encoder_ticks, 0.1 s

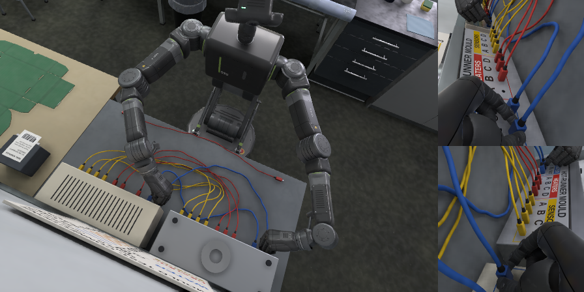R joints 89 22 -72 63 89 -50 -69, 711 -44 58, 60 2 -80, -2 100 0, 1, tips 17 36 124, 17 59 125, 7 45 63, -10 43 56, -22 42 51. L joints 92 36 -61 22 116 -79 -120, 709 377 58, 55 -10 -83, 2 99 -10, 2, tips 18 -35 124, 17 -58 126, 6 -45 63, -10 -43 56, -21 -42 51. Torso joints 180. Base. Camera 820 132 951, -42 -6 -90, -39 92 12
3065,2293,1231,2766,3060,1484,1259,1,17,36,124,17,59,125,7,45,63,-10,43,56,-22,42,51,3099,2453,1353,2297,3370,1149,678,2,18,-35,124,17,-58,126,6,-45,63,-10,-43,56,-21,-42,51,180,0,0,2048

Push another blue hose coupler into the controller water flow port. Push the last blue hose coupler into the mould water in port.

3065,2283,1235,2740,3063,1488,1240,0,19,67,109,22,27,108,7,45,62,-10,43,56,-21,42,51,3123,2412,1350,2209,3365,1137,644,0,19,-65,110,22,-26,109,6,-45,63,-10,-43,56,-21,-42,51,180,0,0,2048
